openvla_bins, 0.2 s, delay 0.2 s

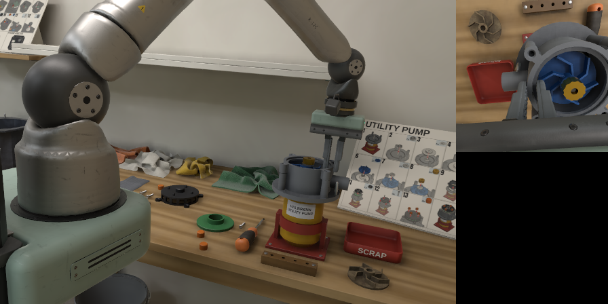R 237 31 887, -8 96 25, -93 -16 33, 12. Base. Camera 448, 7 -97 -25

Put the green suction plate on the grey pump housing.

128 128 128 128 128 128 51 128 128 128
